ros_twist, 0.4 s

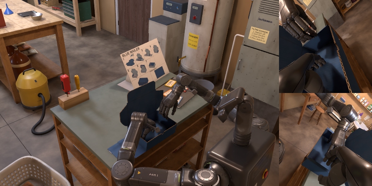R 502 -122 952, 0 0 -100, 6 100 0, 37, tips 15 21 124, 21 76 125, 4 72 125, -13 72 122, -28 88 110. L 527 32 876, 11 1 -99, -20 98 -1, 85, tips 12 4 124, 20 -96 125, 4 -96 125, -13 -96 122, -28 -97 106. Base. Camera -187 827 1874, 59 -59 -55, -70 -71 2

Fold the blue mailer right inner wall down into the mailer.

right_twist: {linear: {x: -0.001, y: -0.030, z: -0.011}, angular: {x: 0.00, y: 0.00, z: 0.00}}
right_gripper: {position: 0.034}
right_thumb: {thumb_x: 0.000, thumb_y: 0.000, thumb_z: 0.000}
right_index: {index_x: 0.000, index_y: -0.006, index_z: 0.000}
right_middle: {middle_x: 0.000, middle_y: 0.000, middle_z: 0.000}
right_ring: {ring_x: 0.000, ring_y: 0.000, ring_z: 0.000}
right_little: {little_x: -0.001, little_y: -0.017, little_z: -0.001}
left_twist: {linear: {x: 0.000, y: 0.000, z: 0.000}, angular: {x: 0.00, y: 0.00, z: 0.00}}
left_gripper: {position: 0.082}
left_thumb: {thumb_x: 0.000, thumb_y: 0.000, thumb_z: 0.000}
left_index: {index_x: 0.000, index_y: 0.000, index_z: 0.000}
left_middle: {middle_x: 0.000, middle_y: 0.000, middle_z: 0.000}
left_ring: {ring_x: 0.000, ring_y: 0.000, ring_z: 0.000}
left_little: {little_x: 0.000, little_y: 0.000, little_z: 0.000}
cmd_vel: {linear: {x: 0.000, y: 0.000}, angular: {z: 0.000}}
